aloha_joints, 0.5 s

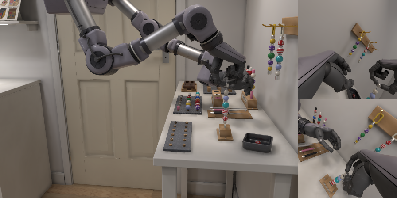R joints 21 11 99 22 -84 -15, 572 -295 158, 0 0 -100, 94 34 0, 1, tips 15 34 108, 22 56 110, 5 44 66, -12 41 59, -27 39 54. L joints 42 -17 27 100 -43 -51, 620 -186 142, 0 -98 -19, -95 6 -29, 21, tips 15 -29 125, 22 -65 126, 5 -65 125, -12 -65 122, -32 -65 109. Torso joints 620. Base. Camera 481 -1140 338, -17 95 -25, 99 17 -2
[0.731, -0.305, 0.472, 1.752, -0.752, -0.889, 0.22, 0.015, -0.029, 0.125, 0.022, -0.065, 0.126, 0.005, -0.065, 0.125, -0.012, -0.065, 0.122, -0.032, -0.065, 0.109, 0.361, 0.188, 1.727, 0.390, -1.466, -0.270, 0.01, 0.015, 0.034, 0.108, 0.022, 0.056, 0.110, 0.005, 0.044, 0.066, -0.012, 0.041, 0.059, -0.027, 0.039, 0.054, 0.620, 0.000, 0.000, 0.000]

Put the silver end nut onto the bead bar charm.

[0.731, -0.305, 0.471, 1.752, -0.753, -0.889, 0.21, 0.015, -0.030, 0.124, 0.022, -0.065, 0.125, 0.005, -0.065, 0.125, -0.013, -0.065, 0.122, -0.032, -0.065, 0.109, 0.356, 0.184, 1.721, 0.384, -1.452, -0.274, 0.00, 0.015, 0.037, 0.107, 0.022, 0.053, 0.109, 0.005, 0.044, 0.066, -0.011, 0.041, 0.060, -0.027, 0.039, 0.054, 0.620, 0.000, 0.000, 0.000]
